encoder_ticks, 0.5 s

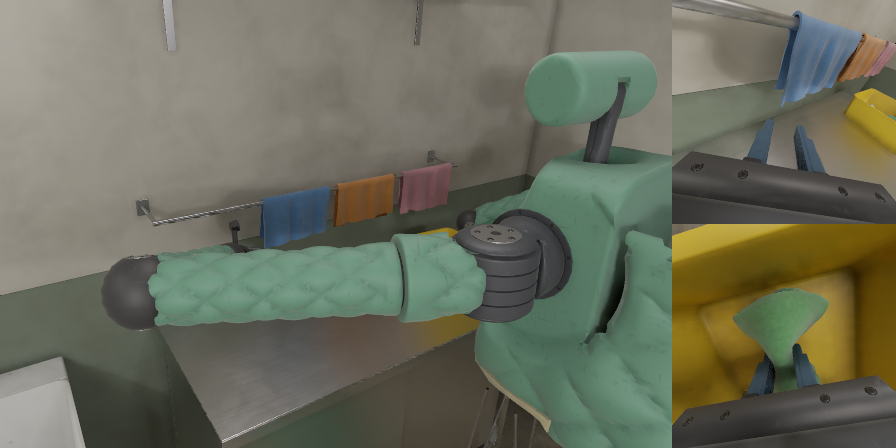R joints 73 74 -102 110 74 -65 -128, 638 -489 73, 0 0 -100, 19 98 0, 24. L joints 87 57 -109 103 43 2 39, 888 207 278, 61 -71 -34, -76 -65 0, 30. Torso joints 921. Base. Camera -270 881 948, 70 -60 -40, -64 -77 3
2878,2886,890,3301,2889,1312,589,24,3043,2695,802,3222,2539,2068,2487,30,921,0,0,2048

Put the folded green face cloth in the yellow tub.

2863,2878,888,3287,2882,1327,588,20,3043,2695,802,3222,2540,2068,2487,30,921,0,0,2048
